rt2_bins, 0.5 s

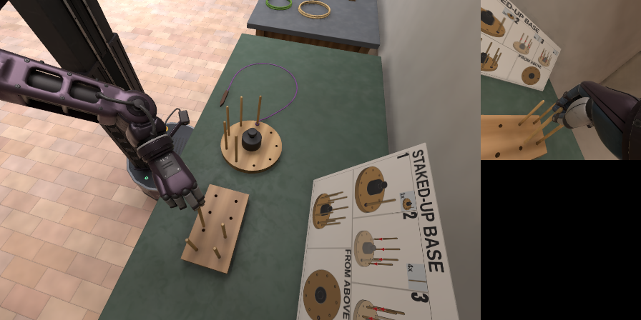R 424 -554 199, 22 -24 -94, 63 -71 33, 0, tips 12 35 104, 20 49 106, 6 44 105, -8 34 52, -18 33 47. Base. Camera 529 -703 628, -5 51 -86, 99 11 1

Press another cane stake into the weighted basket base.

0 165 208 147 130 131 159 255 128 128 128 128 128 128 128 128 128 128 128 128 128 128 128 128 128 128
